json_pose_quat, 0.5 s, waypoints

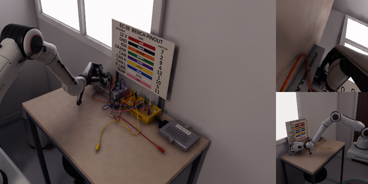R 855 291 69, 91 -32 -25, 34 94 0, 0, tips 21 54 155, 26 78 158, 9 64 89, -15 61 79, -32 59 72. Base. Camera 57 -570 778, 65 51 -57, 65 -76 6
{"arm": {"position": [0.855, 0.291, 0.069], "rotation": [0.605, 0.135, 0.777, -0.103], "gripper": 0.000, "thumb": [0.021, 0.054, 0.155], "index": [0.026, 0.078, 0.158], "middle": [0.009, 0.064, 0.089], "ring": [-0.015, 0.061, 0.079], "little": [-0.032, 0.059, 0.072]}, "base": [0.000, 0.000, 0.000]}

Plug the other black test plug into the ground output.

{"arm": {"position": [0.858, 0.290, 0.078], "rotation": [0.554, 0.143, 0.815, -0.092], "gripper": 0.004, "thumb": [0.024, 0.049, 0.155], "index": [0.026, 0.085, 0.156], "middle": [0.008, 0.062, 0.101], "ring": [-0.015, 0.057, 0.094], "little": [-0.030, 0.056, 0.080]}}
